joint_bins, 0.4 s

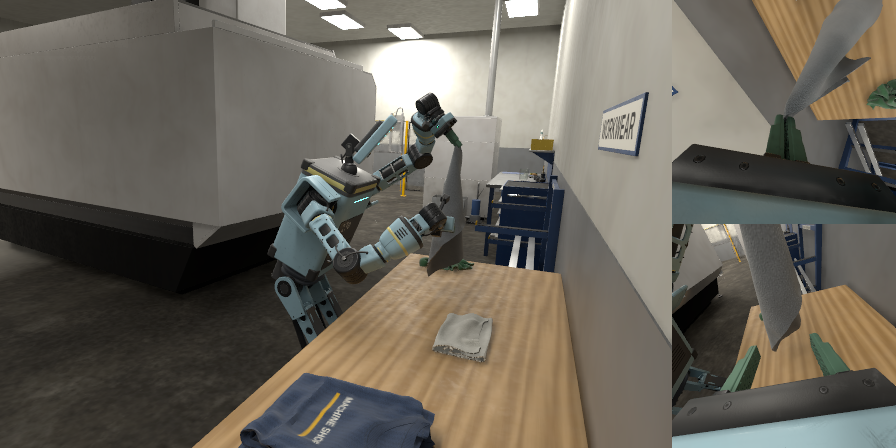R joints 74 36 -25 95 111 -82 -45, 523 -143 1120, 0 93 -37, 100 0 0, 70. L joints 144 12 -58 73 71 -116 -81, 524 89 1419, 65 0 -76, -54 71 -45, 3. Torso joints 440. Base. Camera 777 -1703 1449, -39 90 -20, 92 40 2

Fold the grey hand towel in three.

128 128 128 128 128 128 128 162 128 128 128 128 128 128 128 0 128 128 128 128
